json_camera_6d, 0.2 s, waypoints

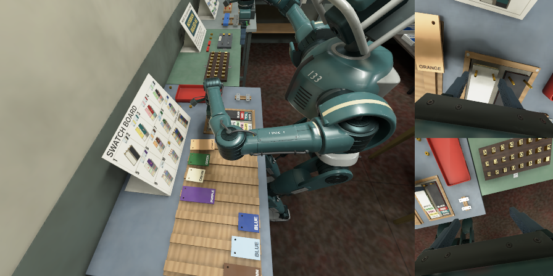R 171 -497 912, 5 61 79, 13 -79 60, 110. L 32 -82 914, 6 61 79, 13 -79 60, 66. Base. Camera 1515, -5 -61 -79
{"right": {"position": [0.171, -0.497, 0.912], "rotation": [-0.990, -0.074, 0.121, 0.132, -0.792, 0.596], "gripper": 0.110}, "left": {"position": [0.032, -0.082, 0.914], "rotation": [-0.989, -0.069, 0.127, 0.132, -0.787, 0.602], "gripper": 0.066}, "base": [0.000, 0.000, 0.000]}

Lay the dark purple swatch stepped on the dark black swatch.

{"right": {"position": [0.171, -0.497, 0.912], "rotation": [-0.990, -0.074, 0.121, 0.132, -0.792, 0.596], "gripper": 0.110}, "left": {"position": [0.028, -0.090, 0.892], "rotation": [-0.989, -0.069, 0.127, 0.132, -0.787, 0.603], "gripper": 0.066}, "base": [0.000, 0.000, 0.000]}
